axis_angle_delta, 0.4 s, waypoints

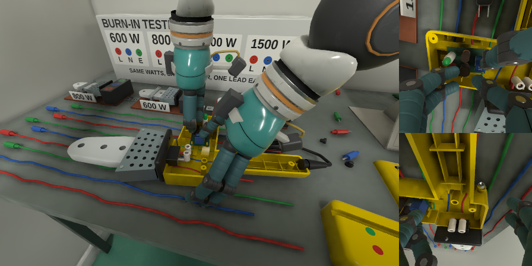R 358 56 40, 1 53 -85, -98 -16 -11, 113, tips 0 -67 144, 12 63 147, -12 63 147. L 445 96 58, 8 4 -100, -98 -15 -9, 16, tips 0 17 145, 12 -16 146, -12 -16 146. Base. Head 14 40. Camera 189 20 247, 75 18 -64, 23 -97 0

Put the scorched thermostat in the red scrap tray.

right position: 0.0 -0.5 -1.3; rotation: -0.46 0.86 -0.21 3.8; gripper: 9.7; thumb: 0.0 0.6 0.3; index: 0.0 0.0 0.0; middle: 0.0 0.0 0.0
left position: 0.3 0.1 0.1; gripper: 1.7; thumb: 0.0 0.0 0.0; index: 0.0 0.0 0.0; middle: 0.0 0.0 0.0
base: 0.0 0.0 0.0
